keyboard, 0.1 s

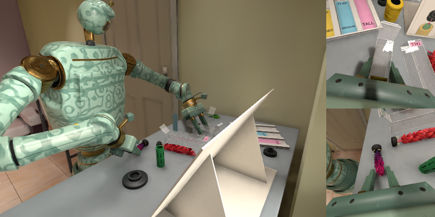R -128 353 595, 29 74 60, 90 1 -44, 30. L 172 349 754, 40 80 -44, -74 1 -67, 44. Base. Camera 1178, -1 30 95, 100 4 0

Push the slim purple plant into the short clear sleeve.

R> d1 r16 s1 x2 L> a1 r14 x3
